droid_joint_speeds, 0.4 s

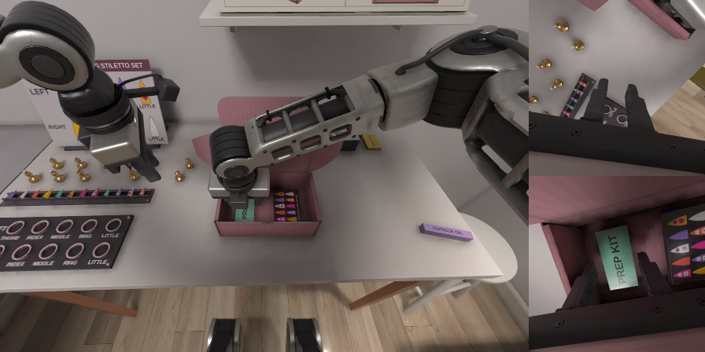R joints 93 5 -109 103 74 -73 103, 381 47 47, 25 1 -97, 0 -100 -1, 53. L joints 119 57 -114 128 96 -79 -1, 369 207 172, 14 0 -99, -93 -35 -13, 24. Torso joints 383. Base. Head 0 50. Camera 117 0 451, 64 0 -77, 0 -100 0

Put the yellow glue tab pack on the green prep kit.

[0.27, 0.24, 0.18, 0.25, 0.27, -0.13, -0.10, 0.51, 0.00, -0.01, 0.00, 0.00, 0.01, 0.00, 0.00, 0.78, -0.002, 0.000, 0.000, 0.000, 0.00, 0.00]
